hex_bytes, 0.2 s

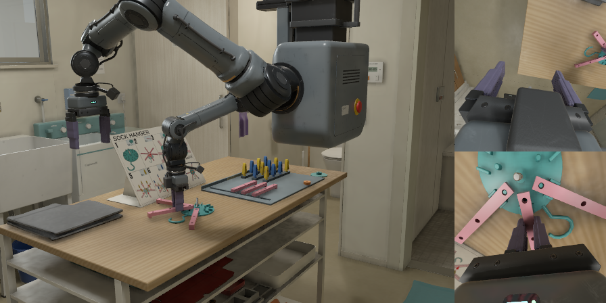R -184 512 1554, 1 100 0, 48 0 -88, 17. L -376 210 1214, 0 100 0, 56 0 83, 94. Base. Camera 542, 0 20 98, 100 1 0

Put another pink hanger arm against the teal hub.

802803843800800800FFF800800800800800800000800800800
